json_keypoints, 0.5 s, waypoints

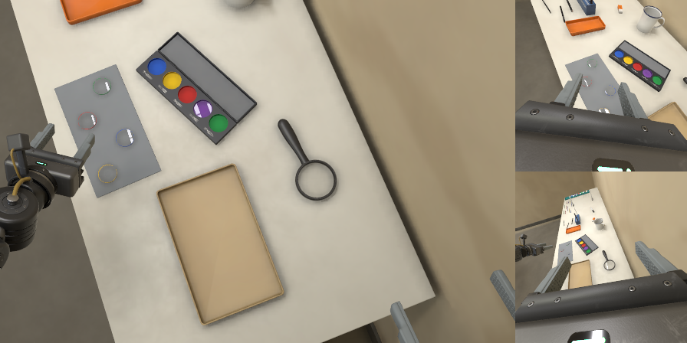R 429 51 471, 69 60 -40, 65 -76 0, 110. L 467 658 169, 79 19 -59, 19 -98 -6, 62. Camera 330 251 1083, 23 9 -97, 41 -91 2
{"right": {"points": [346.3, -20.6, 519.4, 387.0, 100.5, 471.3, 472.0, 2.1, 471.3]}, "left": {"points": [372.8, 635.5, 239.8, 475.2, 617.7, 167.2, 459.7, 697.8, 171.7]}}

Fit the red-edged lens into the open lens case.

{"right": {"points": [346.5, -20.5, 519.3, 387.2, 100.6, 471.3, 472.2, 2.2, 471.2]}, "left": {"points": [437.8, 657.6, 155.3, 543.2, 676.3, 87.3, 499.5, 745.3, 87.6]}}
